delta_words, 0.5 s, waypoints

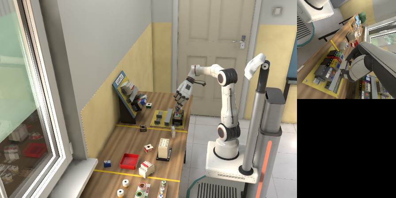R 193 1083 1820, -49 87 11, -21 0 -98, 20, tips 20 39 176, 21 96 178, 10 65 89, -15 61 79, -31 59 72. Camera 1215, -2 49 87, 100 3 0

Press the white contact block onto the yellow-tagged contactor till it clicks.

R down 6 tipaway 0 close 16t505540485i506459484m500500500r500500500l501500500
